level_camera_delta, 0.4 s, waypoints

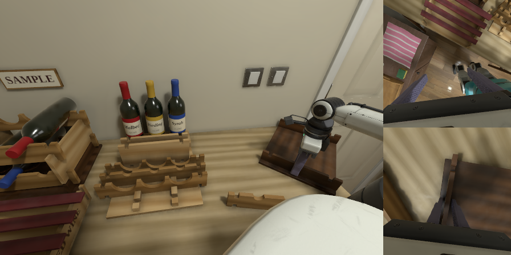R 398 481 424, 0 100 0, 59 0 81, 28. L -390 152 -110, 0 100 0, 73 0 68, 128. Base. Head -43 34. Camera 510, 0 56 83, 100 0 0

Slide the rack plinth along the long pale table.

R500500500501500500472 L500500500 B500500500
